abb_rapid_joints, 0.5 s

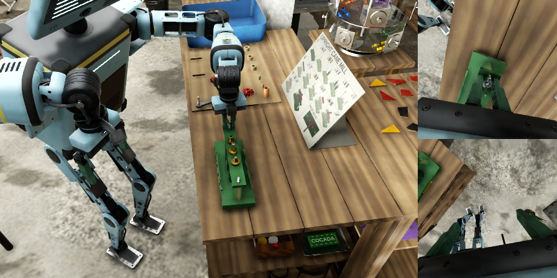R joints 0 136 33 110 132 -81 38, 407 -303 390, 0 0 -100, 0 -100 0, 110. L joints 103 39 -91 99 -95 86 -168, 495 182 141, 0 0 -100, 76 66 0, 18. Torso joints 463. Base. Camera 901 -670 1012, -35 61 -71, 88 47 -4
T_ROB_R: MoveAbsJ [-0.4,135.8,32.7,110.0,131.9,-80.5,37.7], vmax, fine, tool0;
T_ROB_R: g_MoveTo 110.0;
T_ROB_L: MoveAbsJ [103.2,38.6,-90.7,99.3,-95.3,86.2,-168.2], vmax, fine, tool0;
T_ROB_L: g_MoveTo 17.7;
Set_torso [462.9];
Set_base [0.0,0.0,0.0];

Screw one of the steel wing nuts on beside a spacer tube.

T_ROB_R: MoveAbsJ [0.2,135.7,32.8,110.1,132.0,-80.8,37.7], vmax, fine, tool0;
T_ROB_L: MoveAbsJ [103.8,38.6,-91.1,99.6,-95.2,85.9,-139.7], vmax, fine, tool0;
T_ROB_L: g_MoveTo 40.9;
Set_torso [461.4];
Set_base [0.1,0.0,0.0];
